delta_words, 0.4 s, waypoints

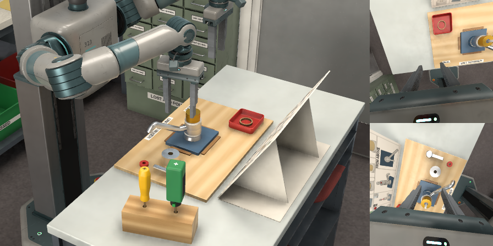R -1 982 1556, 1 100 0, -94 1 35, 67. L 119 940 1872, 0 100 0, -49 0 -87, 58. Camera 1150, 1 55 83, 100 -1 0

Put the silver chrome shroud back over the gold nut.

R left 19 down 35 near 34 ccw 57 open 5 L right 0 tipaway 0
